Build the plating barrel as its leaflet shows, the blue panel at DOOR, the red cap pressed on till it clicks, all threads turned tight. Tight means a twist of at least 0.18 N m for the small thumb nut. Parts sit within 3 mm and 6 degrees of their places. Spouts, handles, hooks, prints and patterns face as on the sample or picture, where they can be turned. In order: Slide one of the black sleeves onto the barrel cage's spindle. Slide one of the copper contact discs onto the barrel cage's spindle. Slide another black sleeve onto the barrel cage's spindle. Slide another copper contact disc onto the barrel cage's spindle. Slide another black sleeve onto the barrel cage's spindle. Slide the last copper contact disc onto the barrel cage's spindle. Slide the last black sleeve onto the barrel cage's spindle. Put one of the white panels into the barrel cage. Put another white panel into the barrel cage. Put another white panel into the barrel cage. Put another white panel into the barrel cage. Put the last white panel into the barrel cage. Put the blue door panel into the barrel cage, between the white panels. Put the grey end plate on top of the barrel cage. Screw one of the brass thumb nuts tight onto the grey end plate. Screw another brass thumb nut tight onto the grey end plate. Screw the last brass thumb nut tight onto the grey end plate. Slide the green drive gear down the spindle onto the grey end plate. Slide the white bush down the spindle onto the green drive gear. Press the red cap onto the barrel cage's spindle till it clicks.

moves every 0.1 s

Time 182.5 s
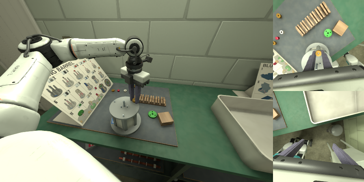C538 R615554246500600500584500446128e604491172 L498587337500600500575500434025e423523328 E532538

L500501501500503500500
L500502501500508500500
L500503500500511500500
L500504500500512500500
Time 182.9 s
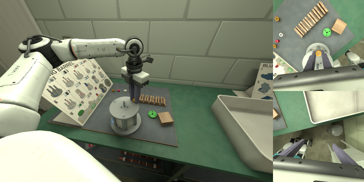C538 R615554246500600500584500446128e604491172 L498587337500600500569500427025e423524328 E532538

L500504500500509500500
hold
hold
L500500501500500500500
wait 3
L500500500
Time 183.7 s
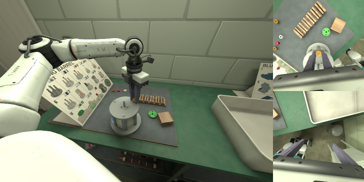C538 R615554246500600500584500446128e604491172 L498587337500600500566500425025e423524328 E532538

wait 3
L500500500500500500510
L500500500500500500509
hold
hold
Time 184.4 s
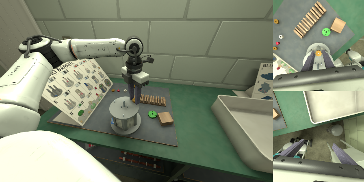C538 R615554246500600500584500446128e604491172 L498587337500600500566500425034e423524328 E532538

hold
L500497500500502500500
L500492500500503500509
L496483506500496500500
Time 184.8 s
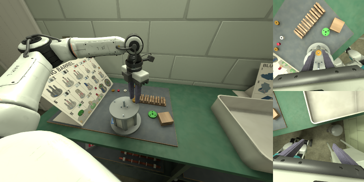C538 R615554246500600500584500446128e604491172 L498585337500600500565500424034e423523328 E532538

L490475514500487500500
L484482522500478500500
L478499529500470500500
L475512533500467500500
